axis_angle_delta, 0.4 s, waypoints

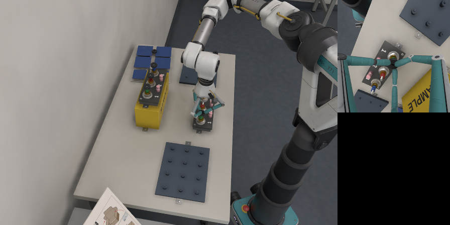R 283 -320 67, 0 0 -100, 88 -47 0, 16, tips 0 -16 166, 8 5 163, -14 12 167. Base. Camera 743 461 1063, -25 -63 -74, -94 35 2

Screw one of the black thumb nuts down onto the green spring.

position: 0.0 0.1 -0.2; rotation: 0.00 0.00 -1.00 61.3; gripper: 0.1; thumb: 0.0 0.4 -0.1; index: -0.1 -0.1 0.0; middle: 0.6 -0.8 -0.4
base: 0.0 -0.1 0.0
